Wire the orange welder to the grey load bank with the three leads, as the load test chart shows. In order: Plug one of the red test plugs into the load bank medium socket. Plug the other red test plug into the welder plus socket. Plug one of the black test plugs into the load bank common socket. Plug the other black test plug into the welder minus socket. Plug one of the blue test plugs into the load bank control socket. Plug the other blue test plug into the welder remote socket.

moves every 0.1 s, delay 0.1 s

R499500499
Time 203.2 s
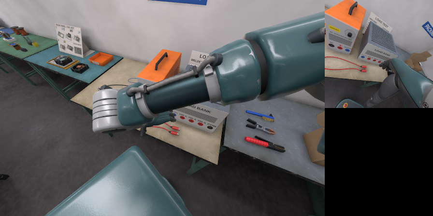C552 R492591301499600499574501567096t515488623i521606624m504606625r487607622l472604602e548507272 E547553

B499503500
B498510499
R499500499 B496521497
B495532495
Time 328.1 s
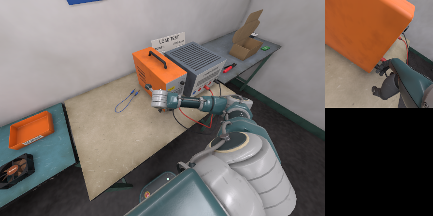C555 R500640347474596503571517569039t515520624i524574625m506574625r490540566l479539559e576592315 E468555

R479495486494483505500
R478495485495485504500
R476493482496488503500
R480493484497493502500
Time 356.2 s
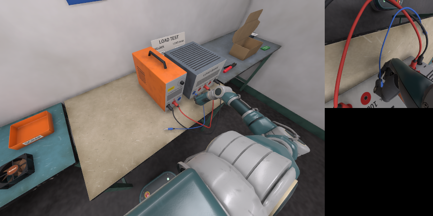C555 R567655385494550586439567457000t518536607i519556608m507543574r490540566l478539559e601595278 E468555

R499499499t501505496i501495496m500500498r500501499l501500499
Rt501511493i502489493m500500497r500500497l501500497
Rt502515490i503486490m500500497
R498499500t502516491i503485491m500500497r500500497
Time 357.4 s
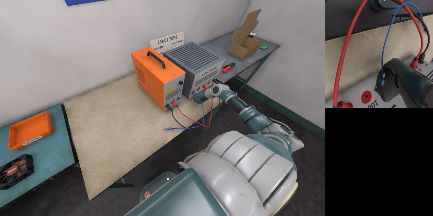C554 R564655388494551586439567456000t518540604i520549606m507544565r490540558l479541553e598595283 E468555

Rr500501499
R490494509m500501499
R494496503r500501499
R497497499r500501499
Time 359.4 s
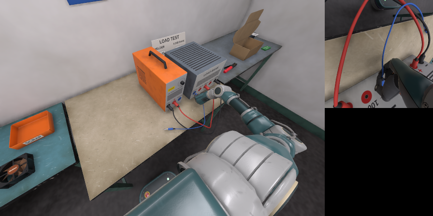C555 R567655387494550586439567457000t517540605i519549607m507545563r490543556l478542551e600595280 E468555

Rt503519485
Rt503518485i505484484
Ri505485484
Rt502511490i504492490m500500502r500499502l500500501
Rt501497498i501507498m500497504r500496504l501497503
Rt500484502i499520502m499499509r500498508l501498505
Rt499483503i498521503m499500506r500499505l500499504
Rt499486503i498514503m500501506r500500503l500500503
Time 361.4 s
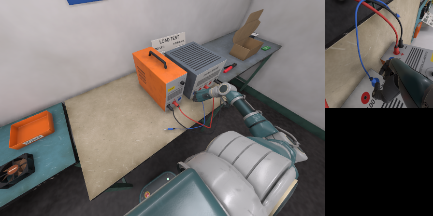C555 R564647382500563578410534472013t517527606i518567608m506544574r490540566l478539559e600598275 E468555

R503495498493514513500
R504496497493514512500
R504496498493514512500
R504496499493514512500
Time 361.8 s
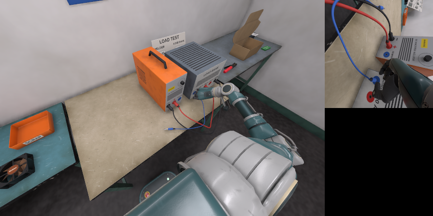C555 R566646381502570571402514488013t517528606i518567607m506544574r490540566l478539559e599600273 E468555

R503496499493515512500
R503496499493515511500
R503497499493515511500e500500497
R503497499493515511500
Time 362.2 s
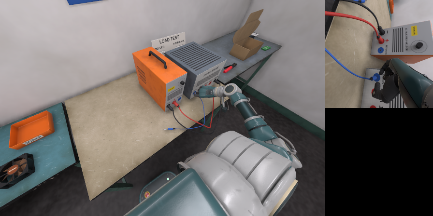C555 R568645381503578563400498508013t517528606i518567607m506544574r490540566l478539559e598602271 E468555

R503497500493515511500
R502497500494515511500
R501497500494515510500
R501498499493516510500
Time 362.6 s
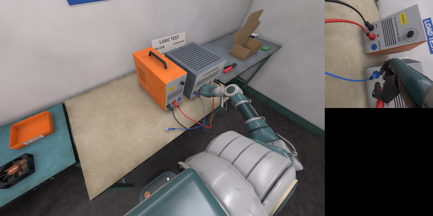C555 R569645381503584555406484529013t517528606i518567607m506544574r490540566l478539559e598602270 E468555

R501497500493516510500
R500498500493516510500
R500498501494516509500
R500498501493516509500
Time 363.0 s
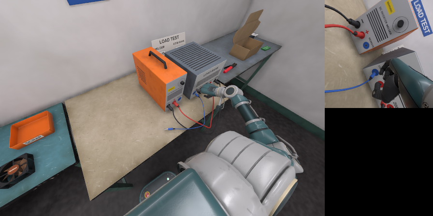C555 R570644381501589546417475551013t517528606i518567607m506544574r490540566l478539559e598603268 E468555

R499498501494516510500
R498498501494517510500
R498499501494517509500
R499498501494517509500
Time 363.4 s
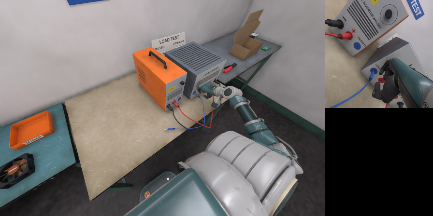C555 R569644381498593537435471570013t517528606i518567607m506544574r490540566l478539559e598603267 E468555

R499498500494517509500
R499498500494517509500
R499499500495517508500
R498499501495518508500
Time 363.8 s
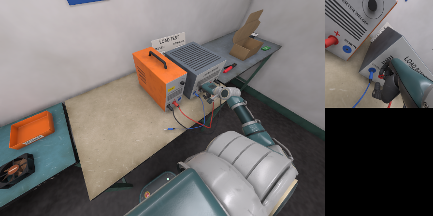C555 R569644382494595529460471587013t517528606i518567607m506544574r490540566l478539559e594607267 E468555

R498499500495518508500
R498497500496518509500
R499498500496518509500
R499498500496518508500
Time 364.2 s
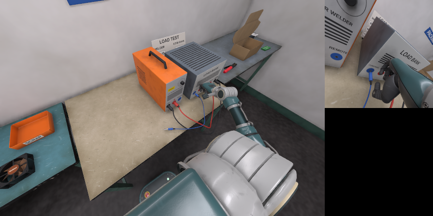C555 R569643382490596525483473595013t517528606i518567607m506544574r490540566l478539559e590612266 E468555

R499498499496518508500
R498498499497518508500
R498498499497518508500
R498499499498518508500
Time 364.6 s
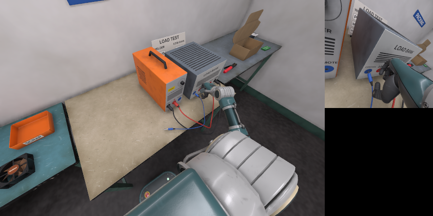C555 R568643382484596523510478597013t517528606i518567607m506544574r490540566l478539559e582619267 E468555

R498499499498518508500
R498499498498518509500
R498499498498518509500
R499501498499518508500
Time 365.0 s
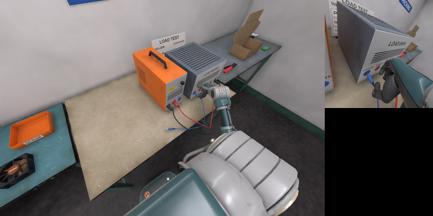C555 R567642382479594525536484592013t517528606i518567607m506544574r490540566l478539559e573625268 E468555

R499501498500518508500
R499502498500518508500
R498503498500518509500
R499504498501518509500
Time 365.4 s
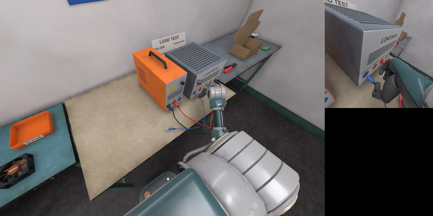C555 R567643382474592530560490580013t517528606i518567607m506544574r490540566l478539559e562629269 E468555

R499505498501517509500
R499509498502515507500
R498512498502513506500
R499511498501508504500
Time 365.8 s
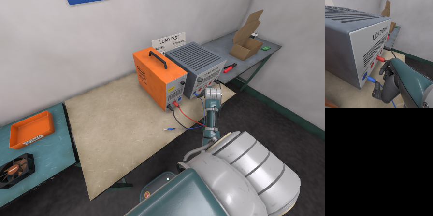C555 R567645382471588538577498563012t517528606i518567607m506544574r490540566l478539559e552632270 E468555

hold
R501501499500501500500
hold
hold
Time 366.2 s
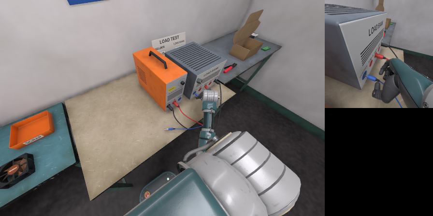C555 R567648382471587541582500557012t517528606i518567607m506544574r490540566l478539559e548633270 E468555

hold
hold
R500506499t500501500i500498500
R500514500
R500519502t501508497i501493497m500500498r500500498l501500499
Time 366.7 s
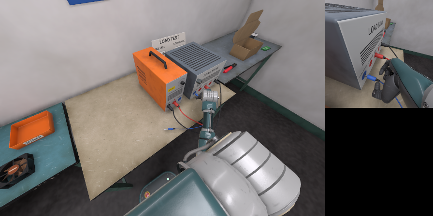C555 R567650382471587541582500557012t517528606i518566607m506544574r490540566l478539559e548633270 E468555

R500517503500499500500t500501500i500499500m500500499r499500500l501500500
R500510501t500506498i500494498m500500498r500500499l500500499
R500503499t499498502i499501502m500500501r500500501l500500501
Rt500501500i500498500l500500501
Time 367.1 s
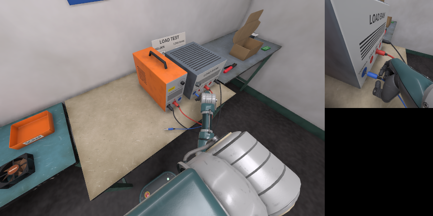C555 R567656383471587540581500558004t518533605i518561606m506543573r490540565l479539559e547634269 E468555

R499499499t500497501i499503501
hold
Ri500502501
hold
R500499499
R500499500
hold
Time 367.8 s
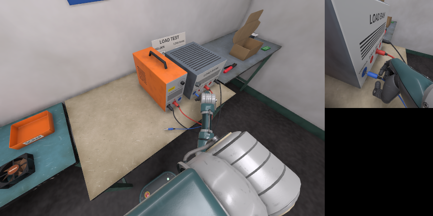C555 R567656383471587540581500558008t517530606i518564608m506543574r490540566l479539560e547634269 E468555

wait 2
Rt500502501i500497500
Rt500505500i500495500
R498498500i500495500
R496498503t500503500i501495500
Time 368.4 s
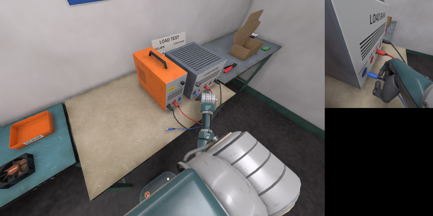C555 R567656384471587540581500558005t517532607i518561608m506543574r490540566l479539560e547634270 E468555

R492498507i501495500
R489499509t500501500i500500499
R487498510t501501498i501496497
R488499509t502510494i502487492m500500498r500500498l500500498e499499509
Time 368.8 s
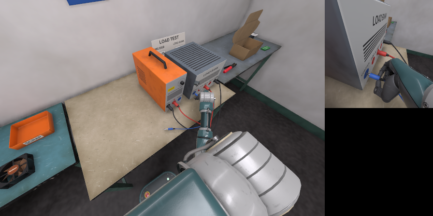C555 R565655386471587541582500558002t517534607i518560609m506543574r490540566l479539560e545633272 E468555

R490499508t503517489i505479487m500500497r500500497l501500497
R491500506t503518489i505477485m500500497
R491500506m500500497r500500497l501501497
R492500504m500500497r500500497
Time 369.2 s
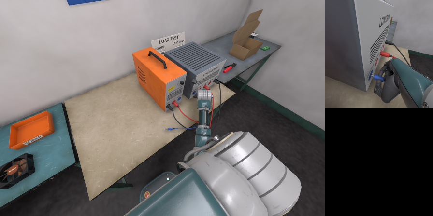C554 R563655389471587540582500557000t517536605i518559608m506544571r490540563l479539557e545633275 E468555

R498500498t503519489m500500497l500500498
R504501493m500500497r500500497l500500498
R506502490
R505502489m500500497r500501497l500501498
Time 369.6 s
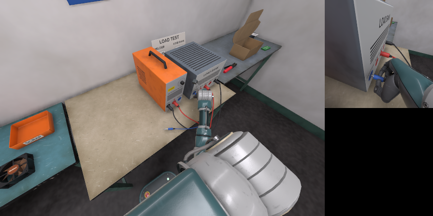C555 R564655388471587541582500558000t518536606i518559609m506544567r490540560l479540554e546633273 E468555

hold
hold
R502501492i505477483m500501498r500501498l500501498
hold
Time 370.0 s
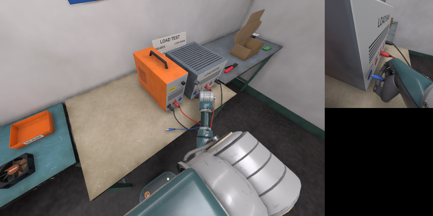C555 R565655386471587541581500558000t520537606i518559609m506544565r490541558l479541552e547633271 E468555

hold
Rt500518487r499502499
R500498498500500500500 B500500500
hold
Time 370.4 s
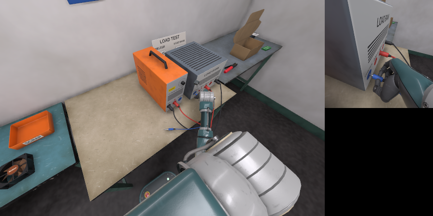C555 R565655386471587541581500558000t520536606i518558609m506545563r490542556l478542551e547633271 E468555

hold
hold
hold
R499499499
hold
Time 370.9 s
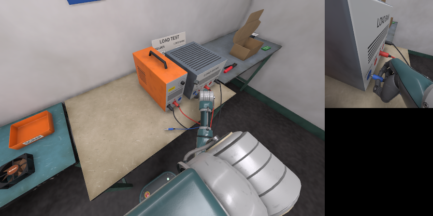C555 R565655387471587540581500558000t519536606i518558609m506545563r490543556l478542551e547633272 E468555

hold
hold
R499499499
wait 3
R499499499t500515491i504483488
Rt500505497i502493497
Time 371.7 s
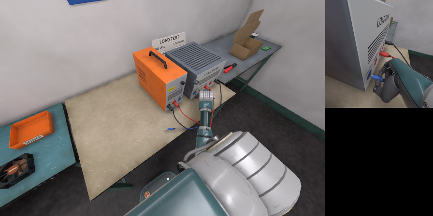C555 R564655387471587540581500558001t519536606i518558609m506545563r490543556l478542551e546633273 E468555

Rt500499500i500501500
hold
Rt500498500i499502500
Rt501497501i500502500
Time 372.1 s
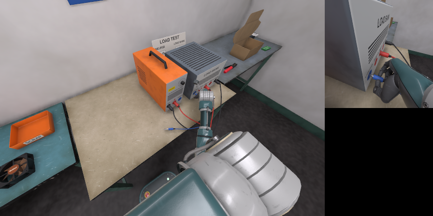C555 R564655387471587541581500558003t519535606i518560609m506545563r490543556l478542551e546633273 E468555

Rt500495500i499505499m500500502r500499501l500499501
Rt499497500m500499506r500499502
Ri500502499m500500506r500498506l501498505
Rm500500506r500499504l501499504
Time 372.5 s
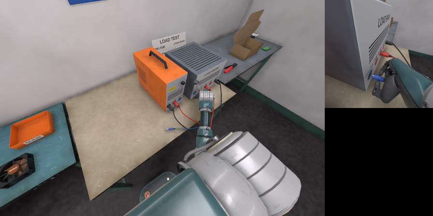C555 R564655387471587540581500558009t519530606i517565608m506544567r490542557l478541552e547633273 E468555

R501499497i500499500m500500505r500499506
R504501491m500499504r500499505l501499503
R507502486i500499500m500500503
R506502488r500500502l500499503
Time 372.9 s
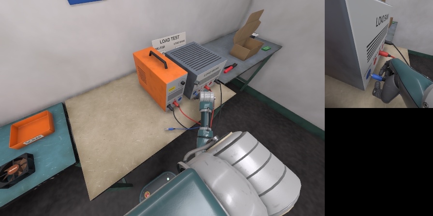C555 R566655385471587540581500558008t518530606i518564608m506543573r490540564l479539557e547633272 E468555

Rm500500501r500500501
hold
Rl500501501
hold
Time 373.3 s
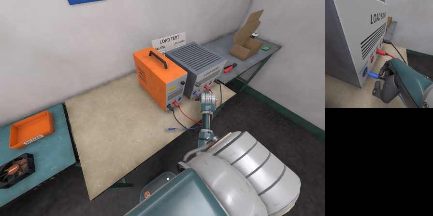C555 R567656384471587540581500558008t518530606i518564608m506543574r490540566l478538559e548634269 E468555

hold
R500499498
R501499498
hold
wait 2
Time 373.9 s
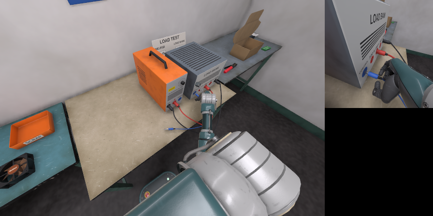C555 R567656383471587540581500558008t518530606i518564608m506543574r490540566l478539560e548634269 E468555

R501499498t500505500i501495500
R502499497
Ri500495500
Ri500495500
Ri500495500
